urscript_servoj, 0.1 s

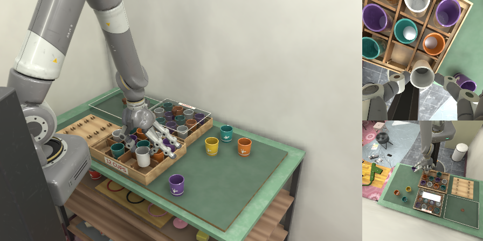R joints 44 26 19 138 -33 23 89, 377 -159 129, 0 -1 -100, -9 -100 1, 47, tips 0 -37 175, 30 126 156, 0 33 178, -30 127 155. Torso joints 847. Base. Camera -530 -535 835, 83 21 -52, 22 -98 -5
servoj([0.7667, 0.4505, 0.3325, 2.4043, -0.5765, 0.3964, 1.5517])
rq_move(176)
set_thumb([0.000, -0.037, 0.175])
set_index([0.030, 0.126, 0.156])
set_middle([0.000, 0.033, 0.178])
set_ring([-0.030, 0.127, 0.155])
set_torso([0.847])
set_base([0.000, 0.000, 0.0000])

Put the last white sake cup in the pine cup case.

servoj([0.7501, 0.4749, 0.3109, 2.3976, -0.5854, 0.3759, 1.5663])
rq_move(201)
set_thumb([0.000, -0.030, 0.174])
set_middle([0.000, 0.022, 0.176])
set_ring([-0.030, 0.128, 0.153])
set_base([0.000, 0.000, 0.0002])
